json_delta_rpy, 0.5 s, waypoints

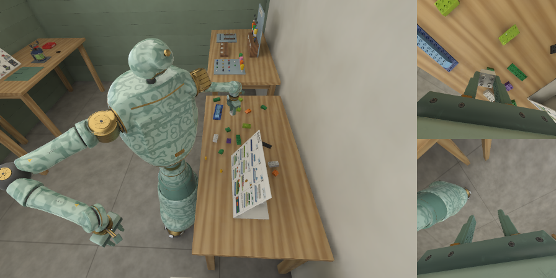R 282 -432 223, 0 0 -100, 48 -88 1, 50. L 8 548 156, -2 1 -100, 96 -26 -2, 31. Base. Camera 733 -282 1087, -52 42 -74, 66 75 -3

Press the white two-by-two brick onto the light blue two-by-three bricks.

{"right": {"position": {"x": 0.0, "y": -0.2, "z": 0.1}}, "left": {"position": {"x": -134.4, "y": 43.9, "z": -38.1}, "rotation": {"roll": 0.2, "pitch": -1.6, "yaw": 37.6}, "grip": 0.00}}
